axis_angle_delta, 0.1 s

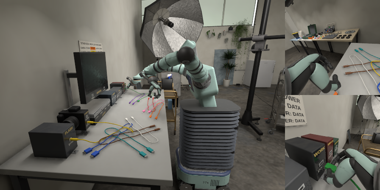R 753 -226 49, 68 6 -73, 9 -100 0, 6, tips 17 25 91, 15 50 92, 5 38 52. L 438 408 144, 29 41 -87, 82 -57 0, 10, tips 14 -23 90, 15 -56 92, 5 -37 62. Base. Camera 394 1304 423, 11 -96 -27, -99 -11 -2

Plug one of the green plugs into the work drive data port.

right position: 0.4 -0.1 0.1; rotation: -0.10 -0.52 0.84 1.8; gripper: 0.0; thumb: 0.1 1.2 -0.5; index: 0.2 -1.1 -0.7; middle: 0.0 0.0 0.0
left position: 0.0 0.0 0.0; rotation: -0.99 0.13 0.05 0.1; gripper: 1.0; thumb: 0.0 0.0 0.0; index: -0.1 0.0 -0.1; middle: 0.0 0.0 -0.1
base: 0.0 0.0 0.0
